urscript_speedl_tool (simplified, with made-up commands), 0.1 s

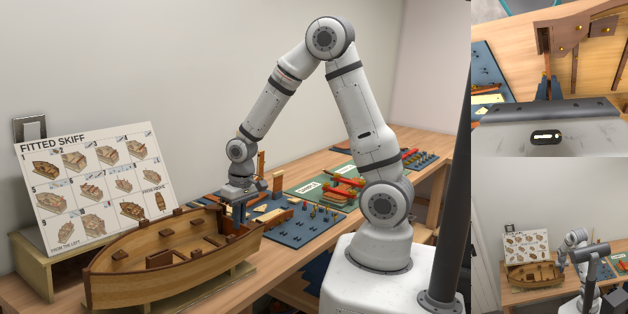R 29 584 1205, 0 100 0, -71 -1 -70, 6. Camera 698, 1 30 95, 100 -4 0

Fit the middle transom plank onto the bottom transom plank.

speedl(in_tool([-0.001, 0.004, 0.002, 0.00, 0.00, 0.00]), a=5)
rq_move(201)
